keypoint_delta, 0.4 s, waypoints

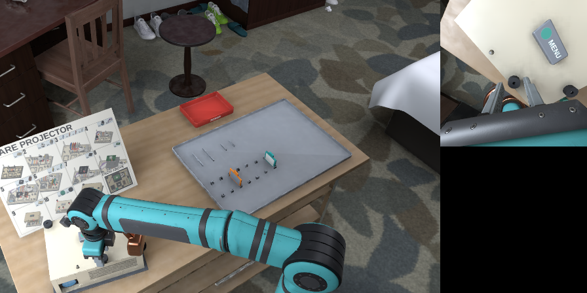R -275 1088 608, 0 100 0, 4 0 100, 40. Camera 1216, 4 72 70, 100 -6 0

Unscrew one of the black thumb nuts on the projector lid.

R500513501
